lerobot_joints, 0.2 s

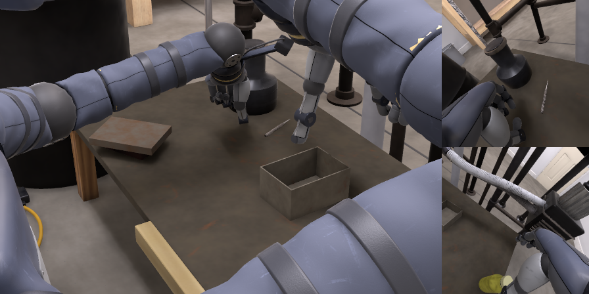R joints 115 11 -81 100 -102 98 -93, 493 52 308, 0 0 -100, 100 0 0, 96, tips 15 -12 123, 21 106 124, 4 106 125, -13 107 122, -28 104 102. L joints 52 50 -34 67 26 -79 70, 650 559 42, 12 -5 -99, -41 -91 0, 9, tips 18 -30 106, 18 -64 108, 6 -43 74, -10 -40 66, -21 -39 60. Torso joints 13. Camera 46 -516 683, 40 77 -50, 88 -47 -2
{"right_j1.pos": 114.7, "right_j2.pos": 11.1, "right_j3.pos": -81.1, "right_j4.pos": 99.6, "right_j5.pos": -102.4, "right_j6.pos": 98.3, "right_j7.pos": -93.5, "right_grip.pos": 100, "right_thumb_x.pos": 14.9, "right_thumb_y.pos": -12.0, "right_thumb_z.pos": 123.1, "right_index_x.pos": 21.1, "right_index_y.pos": 105.6, "right_index_z.pos": 124.2, "right_middle_x.pos": 3.9, "right_middle_y.pos": 106.3, "right_middle_z.pos": 125.3, "right_ring_x.pos": -12.6, "right_ring_y.pos": 106.7, "right_ring_z.pos": 121.6, "right_little_x.pos": -28.2, "right_little_y.pos": 104.3, "right_little_z.pos": 102.2, "left_j1.pos": 51.7, "left_j2.pos": 50.2, "left_j3.pos": -33.8, "left_j4.pos": 67.0, "left_j5.pos": 26.2, "left_j6.pos": -79.4, "left_j7.pos": 70.1, "left_grip.pos": 9, "left_thumb_x.pos": 17.7, "left_thumb_y.pos": -29.9, "left_thumb_z.pos": 106.4, "left_index_x.pos": 17.6, "left_index_y.pos": -63.7, "left_index_z.pos": 107.8, "left_middle_x.pos": 6.0, "left_middle_y.pos": -43.2, "left_middle_z.pos": 74.3, "left_ring_x.pos": -9.9, "left_ring_y.pos": -40.4, "left_ring_z.pos": 66.5, "left_little_x.pos": -21.3, "left_little_y.pos": -39.5, "left_little_z.pos": 59.9, "t1.pos": 13.1}

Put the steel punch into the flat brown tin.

{"right_j1.pos": 114.7, "right_j2.pos": 11.1, "right_j3.pos": -81.1, "right_j4.pos": 99.6, "right_j5.pos": -102.4, "right_j6.pos": 98.3, "right_j7.pos": -93.5, "right_grip.pos": 100, "right_thumb_x.pos": 14.9, "right_thumb_y.pos": -12.0, "right_thumb_z.pos": 123.1, "right_index_x.pos": 21.1, "right_index_y.pos": 105.6, "right_index_z.pos": 124.3, "right_middle_x.pos": 3.9, "right_middle_y.pos": 106.3, "right_middle_z.pos": 125.3, "right_ring_x.pos": -12.6, "right_ring_y.pos": 106.7, "right_ring_z.pos": 121.6, "right_little_x.pos": -28.2, "right_little_y.pos": 104.3, "right_little_z.pos": 102.2, "left_j1.pos": 56.2, "left_j2.pos": 43.3, "left_j3.pos": -35.5, "left_j4.pos": 57.3, "left_j5.pos": 19.0, "left_j6.pos": -79.0, "left_j7.pos": 77.3, "left_grip.pos": 9, "left_thumb_x.pos": 17.8, "left_thumb_y.pos": -30.2, "left_thumb_z.pos": 106.7, "left_index_x.pos": 17.3, "left_index_y.pos": -63.8, "left_index_z.pos": 107.9, "left_middle_x.pos": 5.9, "left_middle_y.pos": -43.1, "left_middle_z.pos": 74.3, "left_ring_x.pos": -9.9, "left_ring_y.pos": -40.4, "left_ring_z.pos": 66.6, "left_little_x.pos": -21.1, "left_little_y.pos": -39.5, "left_little_z.pos": 60.0, "t1.pos": 13.1}
